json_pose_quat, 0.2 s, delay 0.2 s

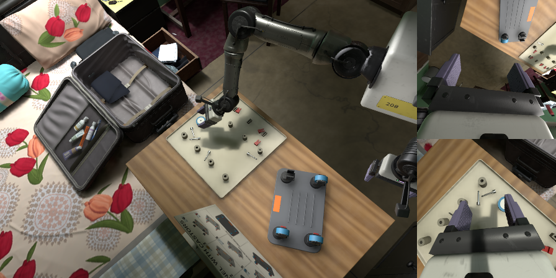R 268 -731 127, 42 -65 -63, -84 -54 0, 66. L 369 -18 465, 0 0 -100, 0 -100 0, 94. Base. Camera 753 -222 1299, -31 -33 -89, -48 87 -15
{"right": {"position": [0.268, -0.731, 0.127], "rotation": [0.203, 0.794, -0.432, 0.377], "gripper": 0.066}, "left": {"position": [0.369, -0.018, 0.465], "rotation": [0.000, 1.000, 0.000, 0.000], "gripper": 0.094}, "base": [0.000, 0.000, 0.000]}

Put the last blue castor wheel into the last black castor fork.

{"right": {"position": [0.241, -0.778, 0.068], "rotation": [0.225, 0.766, -0.482, 0.360]}}
